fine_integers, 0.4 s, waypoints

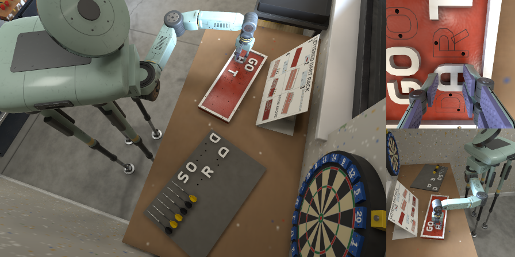R 744 231 49, 0 0 -100, -79 61 0, 34. Base. Camera 406 -585 1096, 2 37 -93, 99 -11 -3
74412,23105,4853,-13829,28178,0,3420,0,0,0

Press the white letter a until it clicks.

74408,23099,3544,-13843,28187,9,3420,0,2,0
